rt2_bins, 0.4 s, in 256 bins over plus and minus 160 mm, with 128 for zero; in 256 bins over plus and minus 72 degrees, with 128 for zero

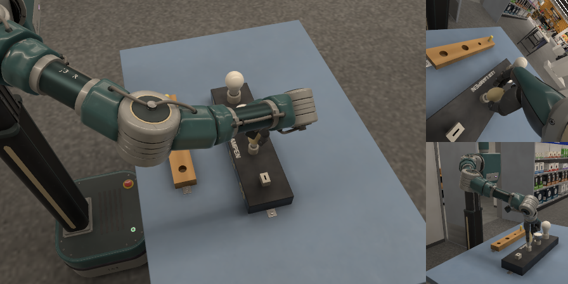R 565 -235 118, 0 1 -100, -34 94 1, 39, tips 15 20 124, 24 74 126, 6 74 125, -9 40 66, -21 39 60. Base. Camera 347 -770 874, 12 58 -81, 97 -23 -2

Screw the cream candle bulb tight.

0 128 128 128 128 128 206 151 128 128 128 128 128 128 128 128 128 128 128 128 128 128 128 128 128 128
